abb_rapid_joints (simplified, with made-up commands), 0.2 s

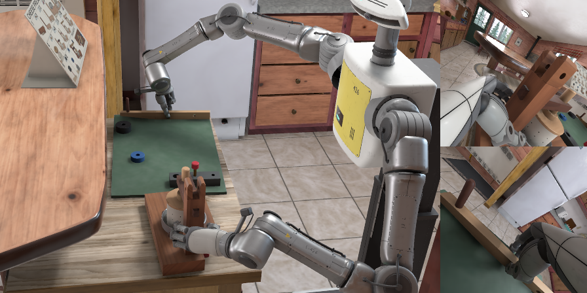R joints 80 64 -121 55 -90 73 -78, 587 -616 38, -24 3 -97, -12 -99 0, 12, tips 16 35 134, 26 63 136, 6 63 135, -11 44 67. L joints 9 41 -13 117 70 -41 50, 602 193 127, 5 -92 -40, -100 -4 -1, 72, tips 11 -7 134, 25 -95 136, 6 -95 136, -12 -95 131. Torso joints 797. Base. Camera 812 1472 1163, -18 -84 -52, -98 18 5
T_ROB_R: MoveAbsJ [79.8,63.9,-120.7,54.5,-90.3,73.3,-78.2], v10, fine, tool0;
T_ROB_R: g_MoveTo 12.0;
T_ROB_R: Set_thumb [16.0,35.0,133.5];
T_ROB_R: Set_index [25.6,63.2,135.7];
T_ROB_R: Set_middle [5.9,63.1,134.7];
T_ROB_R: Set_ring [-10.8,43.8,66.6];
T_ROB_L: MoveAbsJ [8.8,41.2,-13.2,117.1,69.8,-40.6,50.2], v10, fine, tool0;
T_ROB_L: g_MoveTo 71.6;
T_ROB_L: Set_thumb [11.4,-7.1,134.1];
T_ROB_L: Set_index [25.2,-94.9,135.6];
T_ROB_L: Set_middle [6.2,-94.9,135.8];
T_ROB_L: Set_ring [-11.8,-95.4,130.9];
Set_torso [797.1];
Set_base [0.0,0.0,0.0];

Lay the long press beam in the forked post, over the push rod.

T_ROB_R: MoveAbsJ [83.1,65.3,-121.3,57.7,-90.4,75.7,-77.0], v150, fine, tool0;
T_ROB_R: g_MoveTo 0.0;
T_ROB_R: Set_thumb [19.5,66.6,120.5];
T_ROB_R: Set_index [22.2,45.7,128.8];
T_ROB_R: Set_middle [5.3,49.2,127.8];
T_ROB_R: Set_ring [-10.8,44.3,63.6];
T_ROB_L: MoveAbsJ [8.7,41.2,-13.2,117.1,69.8,-40.6,50.1], v10, fine, tool0;
T_ROB_L: g_MoveTo 71.5;
T_ROB_L: Set_thumb [11.0,-6.3,133.7];
T_ROB_L: Set_index [25.3,-94.7,135.6];
T_ROB_L: Set_middle [6.1,-95.0,135.8];
T_ROB_L: Set_ring [-11.8,-96.2,130.9];
Set_base [0.0,0.1,0.0];
